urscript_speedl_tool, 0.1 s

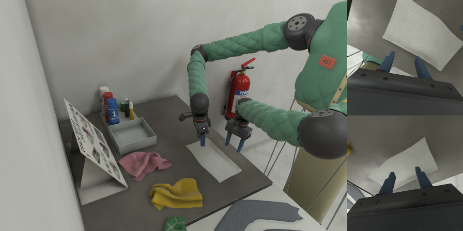R 158 740 929, 13 99 0, -16 2 99, 54. L 309 751 899, -12 99 -9, -73 -2 68, 54. Base. Camera 838, 2 55 84, 100 -3 0

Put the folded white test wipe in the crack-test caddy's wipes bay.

speedl(in_tool([0.016, -0.101, 0.089, -0.11, 0.00, -0.66]), a=5) # right
rq_move(130) # right
speedl(in_tool([0.009, 0.114, 0.068, -0.08, -0.01, 0.59]), a=5) # left
rq_move(129) # left
set_base([0.000, 0.000, 0.00])
